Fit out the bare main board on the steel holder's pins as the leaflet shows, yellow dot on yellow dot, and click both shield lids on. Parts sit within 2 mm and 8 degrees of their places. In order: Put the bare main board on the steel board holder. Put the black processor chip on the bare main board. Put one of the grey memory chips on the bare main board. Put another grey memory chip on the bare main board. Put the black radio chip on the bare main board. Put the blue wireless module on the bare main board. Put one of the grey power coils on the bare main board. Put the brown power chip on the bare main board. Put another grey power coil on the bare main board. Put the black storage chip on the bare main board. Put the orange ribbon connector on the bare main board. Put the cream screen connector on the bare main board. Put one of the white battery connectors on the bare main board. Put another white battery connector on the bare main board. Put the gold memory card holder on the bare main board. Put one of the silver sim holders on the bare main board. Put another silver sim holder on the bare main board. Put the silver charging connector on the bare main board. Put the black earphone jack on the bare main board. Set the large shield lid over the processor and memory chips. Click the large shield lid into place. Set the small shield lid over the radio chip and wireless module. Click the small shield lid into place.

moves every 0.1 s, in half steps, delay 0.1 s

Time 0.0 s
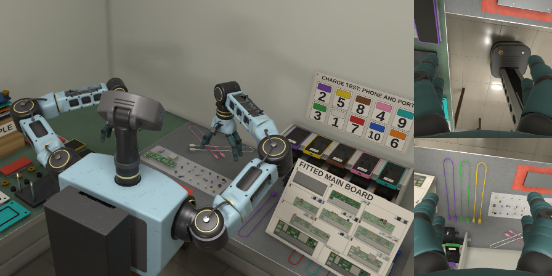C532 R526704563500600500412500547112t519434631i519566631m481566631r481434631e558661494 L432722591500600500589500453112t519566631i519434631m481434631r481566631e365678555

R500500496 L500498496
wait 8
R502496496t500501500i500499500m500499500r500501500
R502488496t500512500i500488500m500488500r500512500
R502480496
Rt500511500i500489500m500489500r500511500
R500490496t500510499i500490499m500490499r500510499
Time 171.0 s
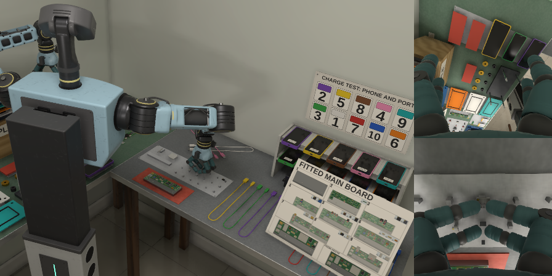C532 R511778626495600493582500443005t519489609i519511609m481508609r481492609e524678569 L349698661500600500597500475112t519566631i519434631m481434631r481566631e293655611

Ri500498499m500500499r500499499
Rt500502500i500498500r500499499
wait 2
R500496498
R498490498
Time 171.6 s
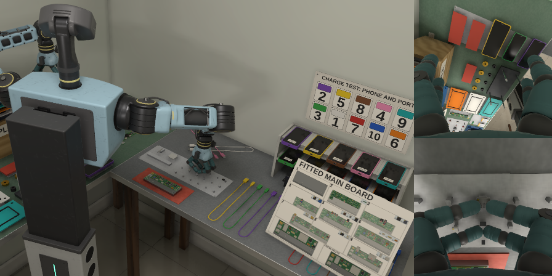C532 R511778626495600493582500443005t519490609i519511609m481508609r481492609e524678569 L349698661500600500597500475112t519566631i519434631m481434631r481566631e293655611

R490482494
R476476489
R451474479
R425476468
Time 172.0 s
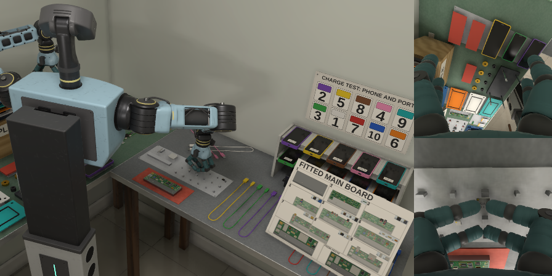C532 R508775625495600493582500443005t519490610i519511610m481508609r481492609e525676568 L349698661500600500597500475112t519566631i519434631m481434631r481566631e293655611

R403480459
R389482455
R379486451e496496514
R377488451
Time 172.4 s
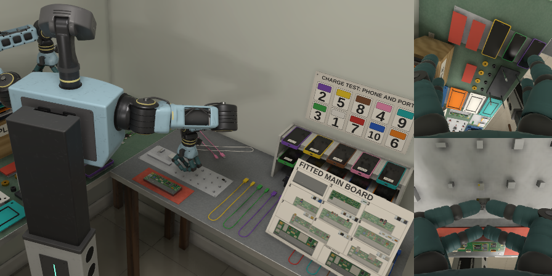C532 R491772618496600493582500443005t519490610i519511610m481508609r481492609e526675567 L349698661500600500597500475112t519566631i519434631m481434631r481566631e293655611

R375492449
R377494449i500498498
R379496451
R387498455
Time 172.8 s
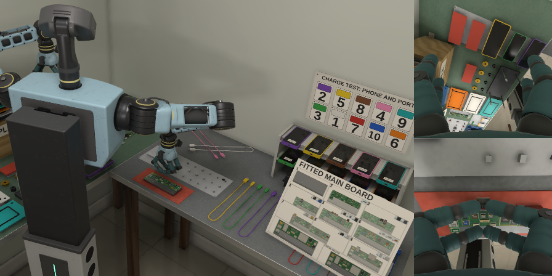C532 R470771610496600493582499443005t519490610i519511609m481508609r481492609e523677572 L349698661500600500597500475112t519566631i519434631m481434631r481566631e293655611

R403502459i500498499
R423504468
R449504477
R466502485
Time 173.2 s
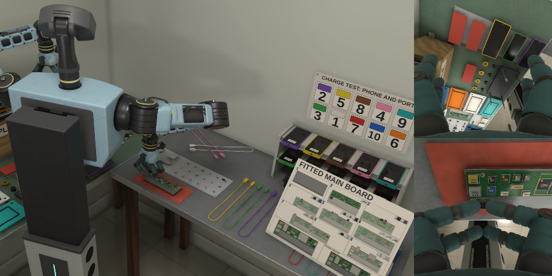C532 R456771605496600493582499443005t519490610i519511609m481508609r481492609e519680579 L349698661500600500597500475112t519566631i519434631m481434631r481566631e293655611

hold
R494500494
hold
hold
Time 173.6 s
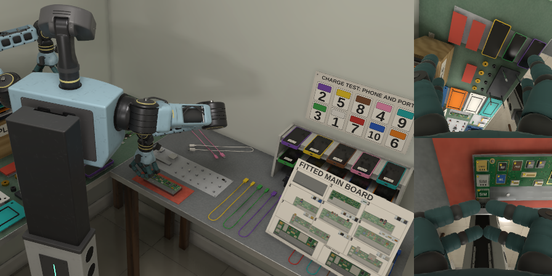C532 R453771604495600493582500443005t519490610i519511609m481508609r481492609e518681580 L349698661500600500597500475112t519566631i519434631m481434631r481566631e293655611

hold
R500510498
R502520498e494502508
R502526498e492508508
R502524500e492508508
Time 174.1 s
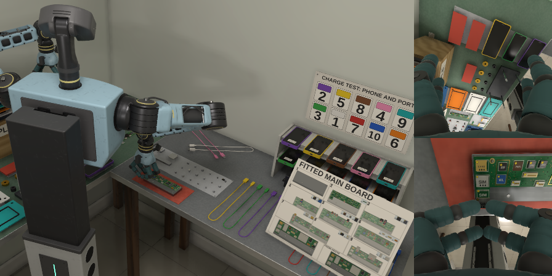C532 R454773604495600493582500443005t519490610i519511609m481508609r481492609e517682581 L349698661500600500597500475112t519566631i519434631m481434631r481566631e293655611

R500518498
R500512498
Ri500499500
Rt500499500i500501500m500501500r500499500
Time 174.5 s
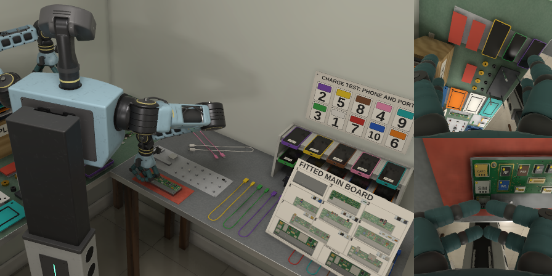C532 R454776604495600493582500443005t519490610i519511609m481508609r481492609e516683581 L349698661500600500597500475112t519566631i519434631m481434631r481566631e293655611

Rt500497500i500503500m500503500r500497500
hold
Rt500498500i500501500m500504500r500496500
hold
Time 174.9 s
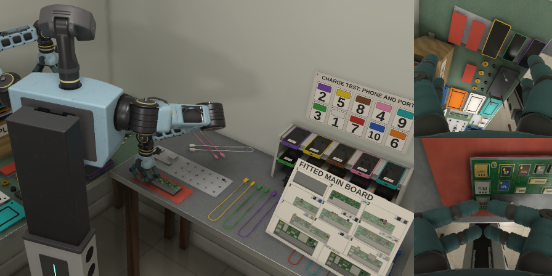C532 R454777604495600493582500443010t519487610i519513610m481510609r481490609e516683581 L349698661500600500597500475112t519566631i519434631m481434631r481566631e293655611

hold
hold
R500494498
R502490498t500501499i500499499
R510482502m500499500r500501500
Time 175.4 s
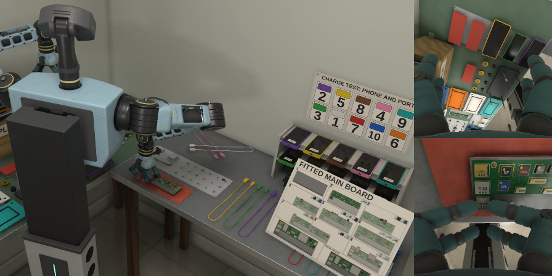C532 R454776604495600493582500443010t519487610i519513609m481512609r481487609e517683581 L349698661500600500597500475112t519566631i519434631m481434631r481566631e293655611

R520478507t500503499i500497499m500498500r500503500
R542478517t500501500i500499500m500499500r500501500
R563480528500502500500i500499500
R589486536m500499500r500501500
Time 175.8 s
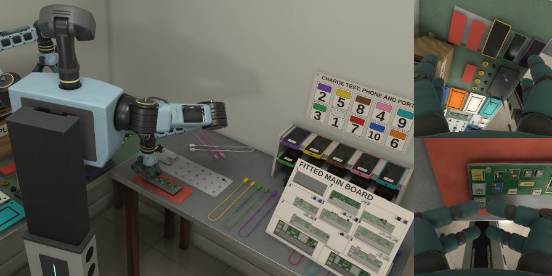C532 R458773606495600493582500443006t519489609i519511609m481511609r481489609e520680578 L349698661500600500597500475112t519566631i519434631m481434631r481566631e293655611

R605488545t500501500
R613494547500502500500i500499500r500501500
R615498549
R611502547500502500500
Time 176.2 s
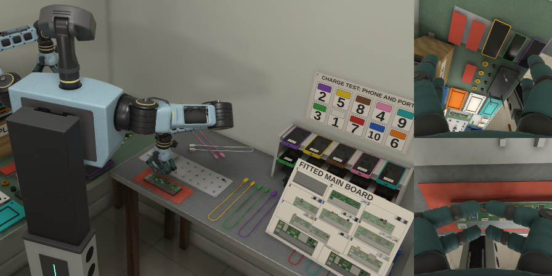C532 R475771613495600493581500442005t519490609i519511609m481510609r481490609e524676570 L349698661500600500597500475112t519566631i519434631m481434631r481566631e293655611

R605504545
R587504538
R569504530502502498500e500494502
R545504519
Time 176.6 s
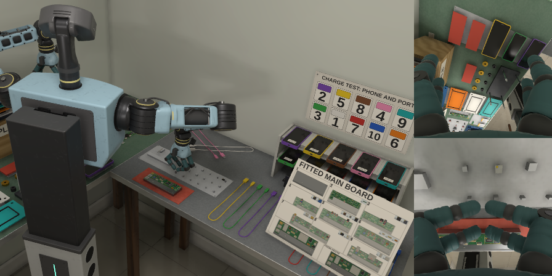C532 R492772621494600492581500441004t519490609i519510609m481510609r481490609e525675568 L349698661500600500597500475112t519566631i519434631m481434631r481566631e293655611

R530504511
R514502504
hold
R502500498500500500500
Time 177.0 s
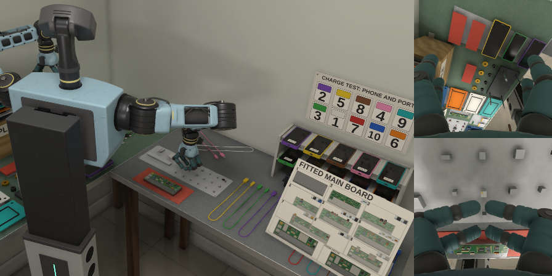C532 R497773623495600493580500440004t519490609i519510609m481510609r481490609e525675569 L349698661500600500597500475112t519566631i519434631m481434631r481566631e293655611

hold
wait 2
R500508498500496500500
R500518496500492500500
R500524496500492500500
